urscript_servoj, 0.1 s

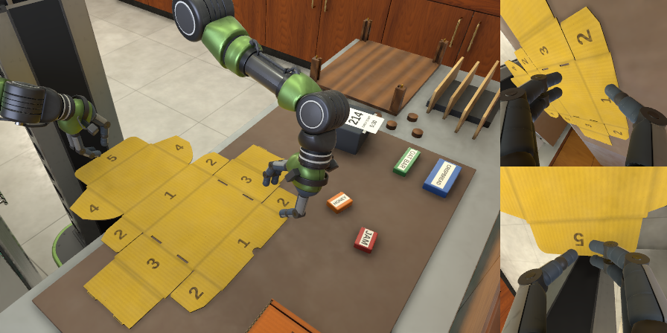R joints -39 -39 117 55 -59 97, 153 -25 72, -4 24 -97, 17 -95 -24, 15, tips 0 -17 146, 12 16 146, -12 16 146. L joints 1 32 51 19 -73 164, 600 179 93, -48 -13 -87, 85 -31 -42, 58, tips 0 38 145, 12 -37 146, -12 -37 146. Torso joints 734. Base. Camera 995 -258 733, -54 49 -68, 67 74 0
servoj([-0.6797, -0.6817, 2.0376, 0.9670, -1.0363, 1.6879]) # right
rq_move(224) # right
set_thumb([0.000, -0.017, 0.146]) # right
set_index([0.012, 0.016, 0.146]) # right
set_middle([-0.012, 0.016, 0.146]) # right
servoj([0.0187, 0.5588, 0.8850, 0.3266, -1.2731, 2.8629]) # left
rq_move(137) # left
set_thumb([0.000, 0.038, 0.145]) # left
set_index([0.012, -0.037, 0.146]) # left
set_middle([-0.012, -0.037, 0.146]) # left
set_torso([0.734])
set_base([0.000, 0.000, 0.0000])

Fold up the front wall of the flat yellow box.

servoj([-0.6784, -0.6866, 2.0602, 0.9588, -1.0470, 1.7038]) # right
rq_move(223) # right
set_thumb([0.000, -0.017, 0.145]) # right
servoj([0.0189, 0.5539, 0.9122, 0.3244, -1.2939, 2.8697]) # left
rq_move(136) # left
set_thumb([0.000, 0.039, 0.145]) # left
set_torso([0.721])
set_base([0.000, 0.000, -0.0003])
